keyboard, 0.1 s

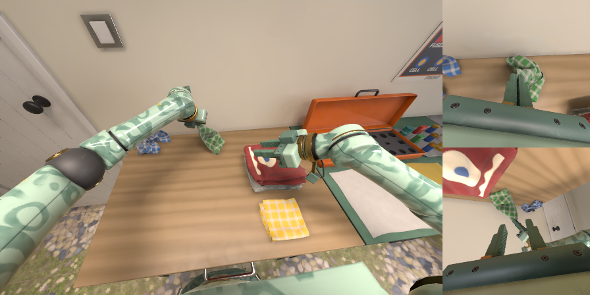R 125 345 307, -66 58 48, -60 -1 -80, 36. L -104 411 518, 9 81 57, 99 0 -16, 2. Base. Head -8 48. Camera 1347, 0 74 67, 100 0 0

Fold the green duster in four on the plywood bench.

L> r13 s2 i1 x2
